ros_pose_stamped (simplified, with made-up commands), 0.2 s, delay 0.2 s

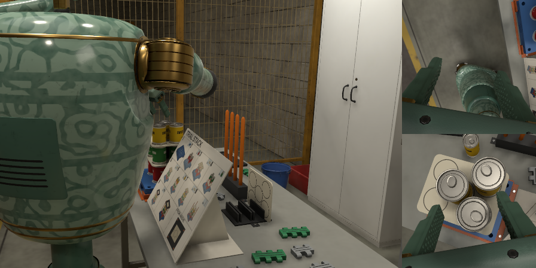R 561 -54 309, 48 -28 -83, -51 -86 0, 66. L 437 260 465, 21 0 -98, 4 -100 0, 66. Base. Camera -782 -476 563, 95 19 -23, 20 -98 1
right_pose: {position: {x: 0.5606, y: -0.0542, z: 0.3085}, orientation: {x: 0.922, y: -0.253, z: 0.283, w: 0.077}}
right_gripper: {position: 0.0663}
left_pose: {position: {x: 0.4374, y: 0.2600, z: 0.4653}, orientation: {x: 0.994, y: 0.018, z: 0.107, w: 0.000}}
left_gripper: {position: 0.0656}
base: {forward: 0.0000, left: 0.0000, turn_left: 0.000}

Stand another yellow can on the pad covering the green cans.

right_pose: {position: {x: 0.5612, y: -0.0536, z: 0.3082}, orientation: {x: 0.922, y: -0.253, z: 0.283, w: 0.077}}
left_pose: {position: {x: 0.4381, y: 0.2607, z: 0.4649}, orientation: {x: 0.994, y: 0.018, z: 0.107, w: 0.000}}
base: {forward: 0.0138, left: 0.0079, turn_left: -0.004}
